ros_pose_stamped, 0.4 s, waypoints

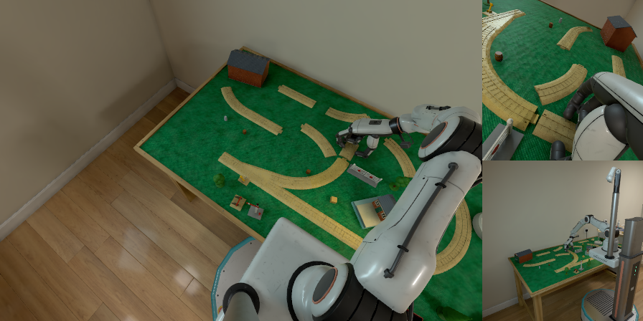R 657 85 743, -24 0 -97, 2 100 0, 26, tips 24 33 155, 24 99 157, 9 62 94, -14 57 84, -30 58 76. Base. Head 35 63. Camera -6 193 1597, 37 26 -89, 58 -82 0
pose: {position: {x: 0.6570, y: 0.0853, z: 0.7434}, orientation: {x: -0.008, y: -0.993, z: 0.000, w: 0.122}}
gripper: {position: 0.0262}
thumb: {thumb_x: 0.0238, thumb_y: 0.0329, thumb_z: 0.1550}
index: {index_x: 0.0238, index_y: 0.0991, index_z: 0.1567}
middle: {middle_x: 0.0091, middle_y: 0.0617, middle_z: 0.0936}
ring: {ring_x: -0.0138, ring_y: 0.0575, ring_z: 0.0840}
little: {little_x: -0.0302, little_y: 0.0578, little_z: 0.0756}
base: {forward: 0.0000, left: 0.0000, turn_left: 0.000}
head: {pan: 0.613, tilt: 1.099}

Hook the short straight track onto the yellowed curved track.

pose: {position: {x: 0.6577, y: 0.0845, z: 0.7590}, orientation: {x: -0.007, y: -0.992, z: -0.001, w: 0.123}}
gripper: {position: 0.0112}
thumb: {thumb_x: 0.0237, thumb_y: 0.0430, thumb_z: 0.1522}
index: {index_x: 0.0250, index_y: 0.0882, index_z: 0.1535}
middle: {middle_x: 0.0091, middle_y: 0.0643, middle_z: 0.0889}
ring: {ring_x: -0.0151, ring_y: 0.0613, ring_z: 0.0794}
little: {little_x: -0.0303, little_y: 0.0593, little_z: 0.0726}
base: {forward: -0.0001, left: 0.0001, turn_left: 0.000}
